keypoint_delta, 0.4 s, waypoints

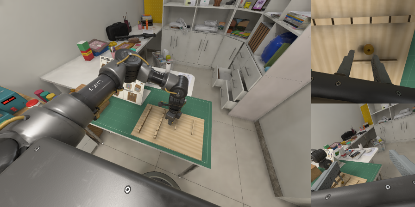R 530 259 131, -27 7 96, 96 15 26, 110. L 105 587 355, 0 100 0, 58 0 82, 38. Base. Head 18 49. Camera 642, 0 76 65, 100 0 0

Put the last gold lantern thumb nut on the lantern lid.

R500500500 L500521515501500499501501499 B500500500 E500500
